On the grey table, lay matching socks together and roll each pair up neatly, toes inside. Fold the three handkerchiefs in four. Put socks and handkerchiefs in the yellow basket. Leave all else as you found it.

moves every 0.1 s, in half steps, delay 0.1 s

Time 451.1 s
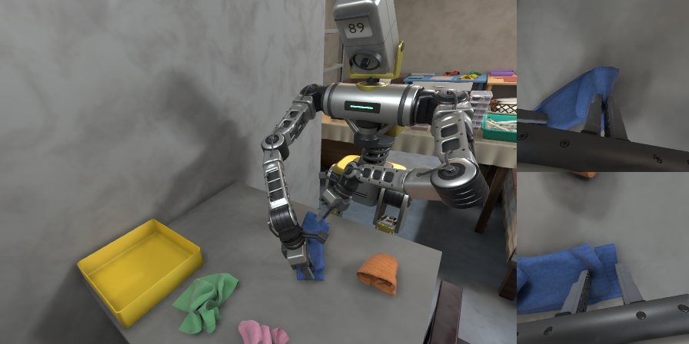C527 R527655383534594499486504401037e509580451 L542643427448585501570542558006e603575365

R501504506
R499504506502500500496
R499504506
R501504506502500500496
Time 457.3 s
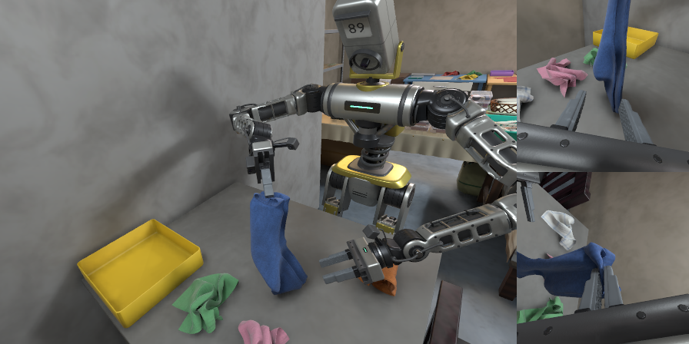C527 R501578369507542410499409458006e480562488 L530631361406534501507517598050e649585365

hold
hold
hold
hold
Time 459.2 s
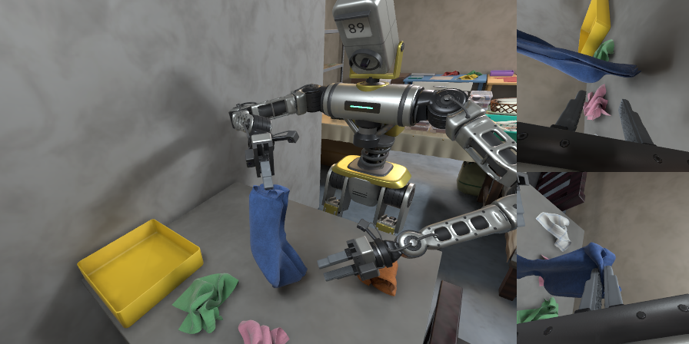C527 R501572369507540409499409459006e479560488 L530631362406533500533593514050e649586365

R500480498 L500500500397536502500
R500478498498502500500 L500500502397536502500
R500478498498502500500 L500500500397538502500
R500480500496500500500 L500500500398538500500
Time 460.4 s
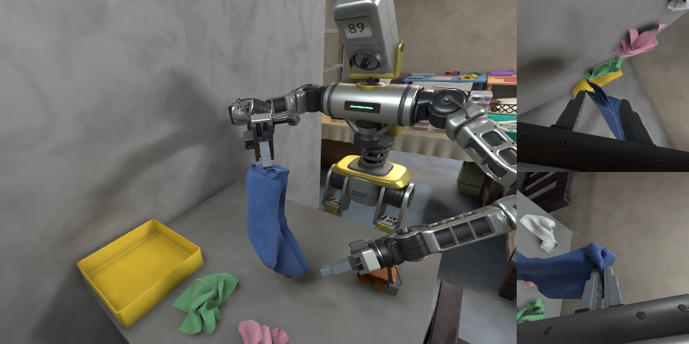C527 R501558368506535407500406465006e479556487 L530631361406534501474430434050e649587366

R500478500 L500500502397538502500e503516510
R500478498496500502500 L500500500396538500500e505520513
R500478498 L500502500398536500500
R500480498496502500500 L498498500401534502500e493480487
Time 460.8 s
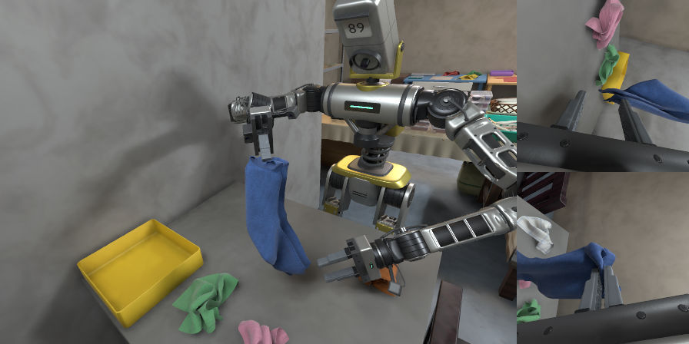C527 R501554368506534406500406466006e479554486 L530631362406534501466406510050e650590368

R500480500 L500500498403534501500e487458471
R502482500498500500500 L502500498401536500500
R500480498 L502500498400536500500e499494494
R500484498498500500500 L500500502397538502500
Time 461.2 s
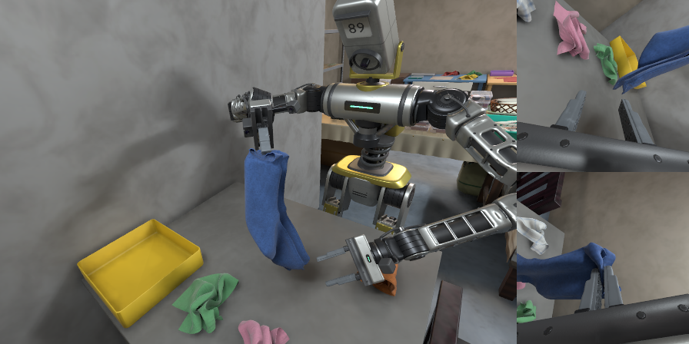C527 R501550367505532405500405468006e479553486 L530631361406534501476433570050e648584364

R500488500 L500502500399536502500
L500500500432524501500
L500500500472510499500
hold
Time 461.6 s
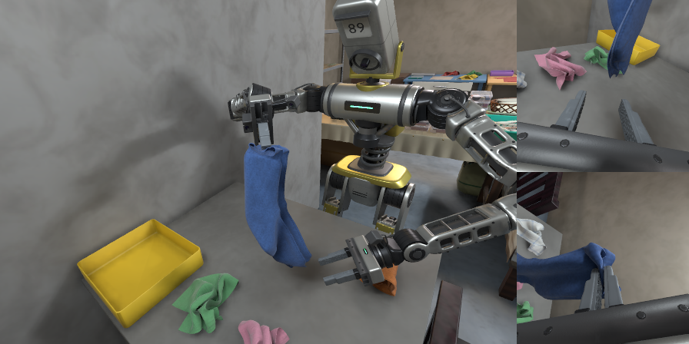C527 R501547367505531405500405469006e480552486 L530631362406534501501501600050e649585365

hold
hold
hold
hold
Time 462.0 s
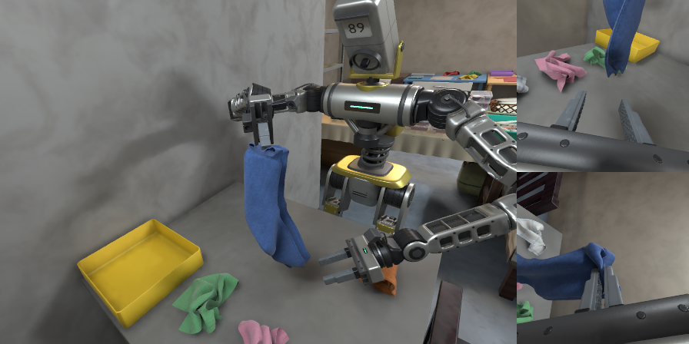C527 R501547367505531405500405469006e480552486 L530631361406534501502504600050e649585365

hold
R498502498498498500490 L500500500500500500526
R498502496498496502500
R499506494500492500500
R501508492500488500500
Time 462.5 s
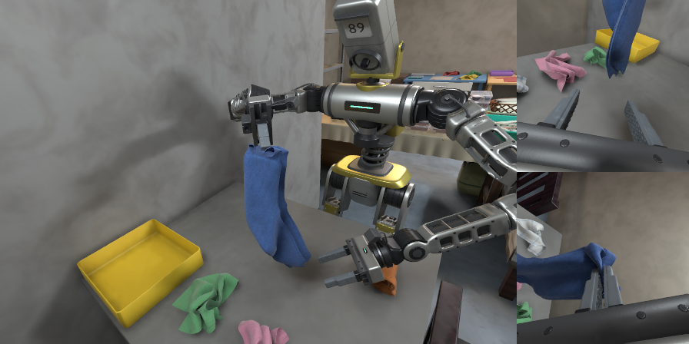C527 R500547367506531405500405469005e480552486 L530631361406534501502504600076e649585365

R501510492500488500500
R503510492498488500500
R505510490498486500500
R507510491498486500500
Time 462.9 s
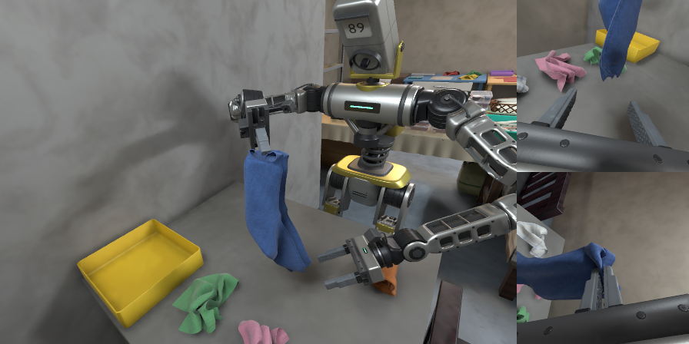C527 R501549365514531406503405469005e480553485 L530631361406534501502504600076e649585365

R511508491498488500500
R513508491498488500500
R519510492500488502500
R525512492500488502500
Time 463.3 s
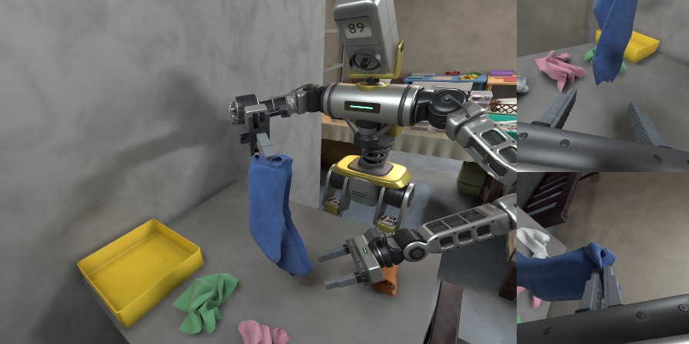C527 R503551363522530407505405470005e481556482 L530631361406534501502504600076e649585365

R533510491500490500500
R537510494500490500500
R537508494500492500500
R537504496500494500500e503496492
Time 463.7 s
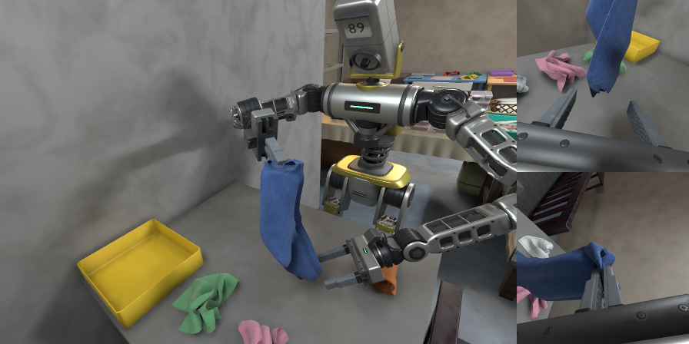C527 R509554361531531410509405471005e482558479 L530631361406534501502504600076e649585365

R534502497e503492492
R534500499e503494492
R536502500e500490496
R534502499e500490496
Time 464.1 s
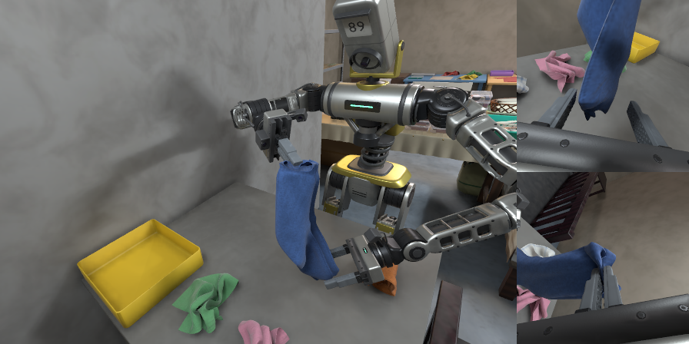C527 R517554361533531411509405471005e483557478 L530630361406534501502504600076e648584365

R526500501e503498494
R516498502e502502496
R506502503
hold
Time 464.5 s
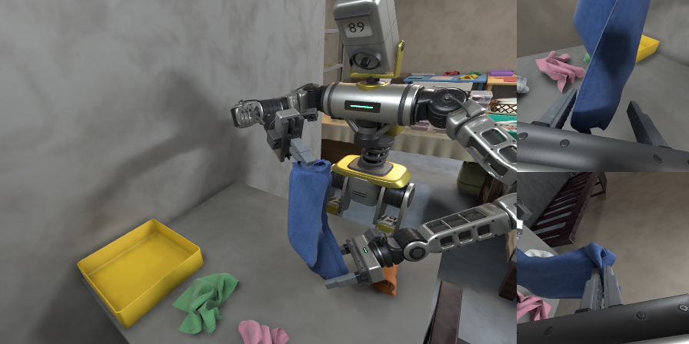C527 R523555361533531411509405470005e483556476 L530630361406534501502504600076e648584365

hold
hold
hold
hold
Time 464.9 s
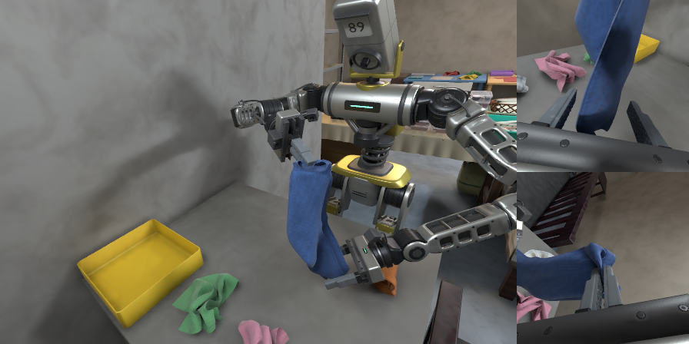C527 R523555361533531411509405471005e483556477 L530631362406534501502504600076e648585365

hold
hold
hold
hold
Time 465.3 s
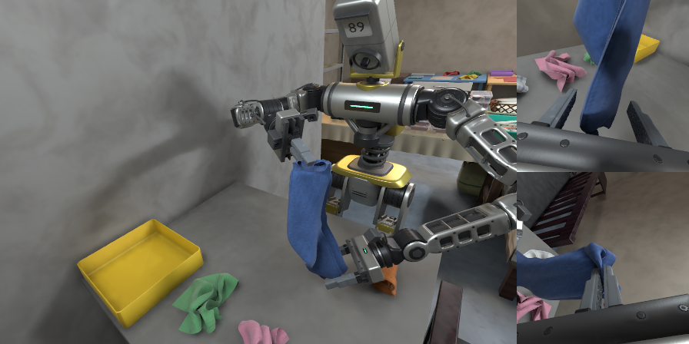C527 R523555361533531411509405470005e483556477 L530631361406534501502504600076e648585365

hold
hold
hold
hold
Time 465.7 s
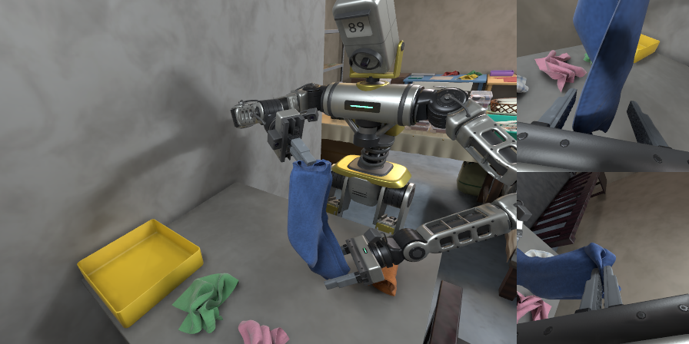C527 R523555361533531411509405470005e483556477 L530631361406534501502504600076e648585365

hold
hold
hold
hold
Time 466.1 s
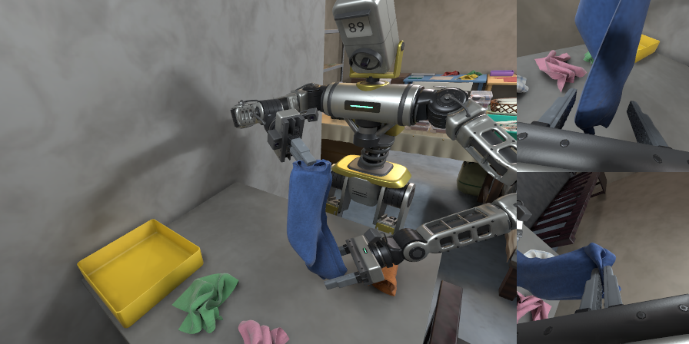C527 R523555361533531411509405470005e483556477 L530631361406534501502504600076e648585365

hold
hold
hold
hold
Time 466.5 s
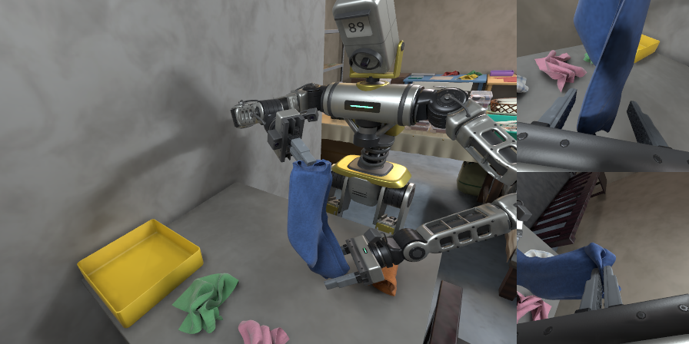C527 R523555361533531411509405470005e483556477 L530631361406534501502504600076e648585365

hold
hold
hold
hold
R500500500498498500504 L500500500500500500494
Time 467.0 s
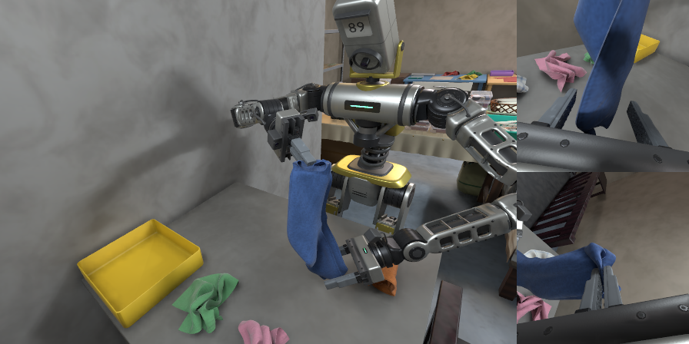C527 R523555361533531411509405470005e483556477 L530631361406534501502504600076e648585365

hold
R500498498500500500500 L500500500500500500494
hold
L500500500500500500494
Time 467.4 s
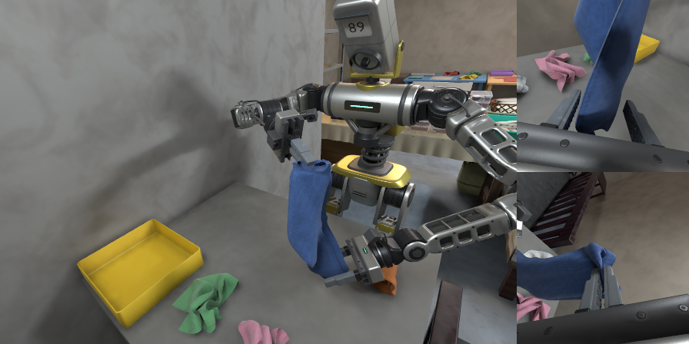C527 R523555361534530411509405471006e483556476 L530631361406534501502504600064e648585365

hold
L500500500500500500494
hold
L500500500500500500494
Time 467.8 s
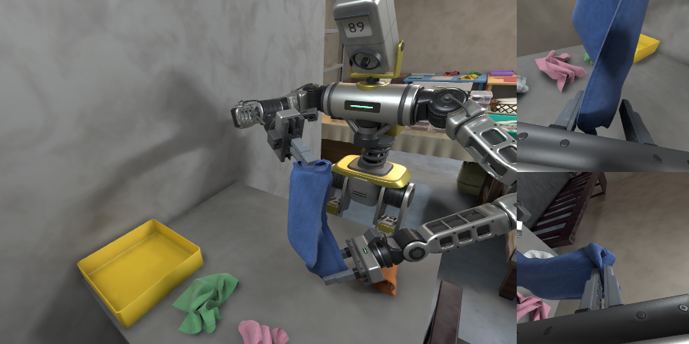C527 R523555361533531411509405471006e483556476 L530631361406534501502504600052e648585365

hold
L500500500500500500494
hold
L500500500500500500494
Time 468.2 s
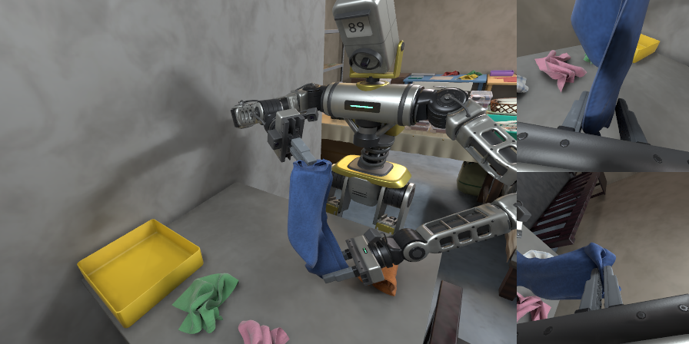C527 R523555361533531411509405471006e483556476 L530631361406534501502504600040e648585365

hold
L500500500500500500494
hold
L500500500500500500494
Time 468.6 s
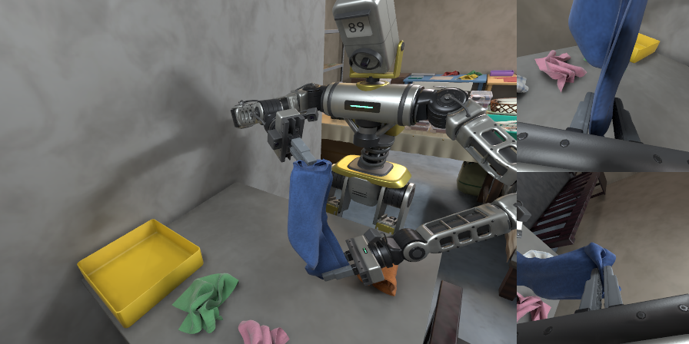C527 R523555361533531411509405471006e483556476 L530631361406534501502504600028e648585365

hold
L500500500500500500494
hold
L500500500500500500495
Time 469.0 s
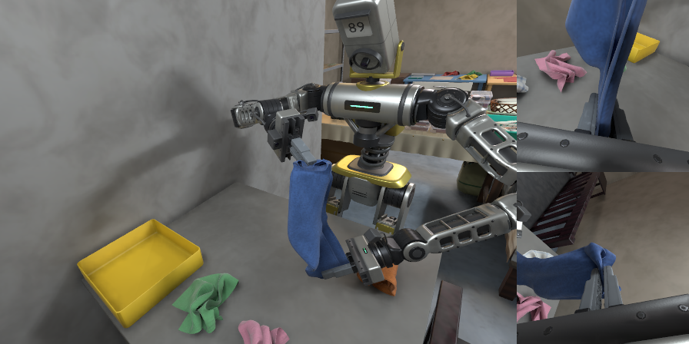C527 R523555361533531411509405471006e483556476 L530631361406534501502504600016e648585365

hold
L500500500500500500497
hold
L500500500500500500497
